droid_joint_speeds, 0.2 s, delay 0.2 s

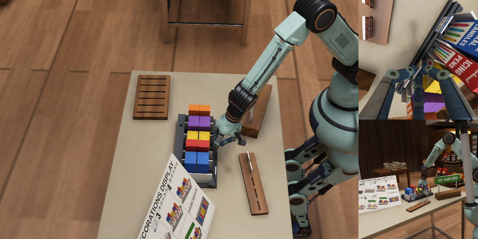R joints -30 27 110 -27 25 52, 455 236 74, 27 1 -96, 96 2 27, 3, tips 0 -10 147, 8 5 146, -8 6 146. Torso joints 281. Base. Camera 494 1274 1389, 7 -65 -75, -100 -8 -2

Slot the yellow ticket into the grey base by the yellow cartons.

[0.00, 0.03, 0.03, -0.07, -0.08, 0.09, 1.00, 0.000, 0.000, 0.000, 0.000, 0.000, 0.000, 0.000, 0.000, 0.000, 0.000, 0.000, 0.000, 0.00]
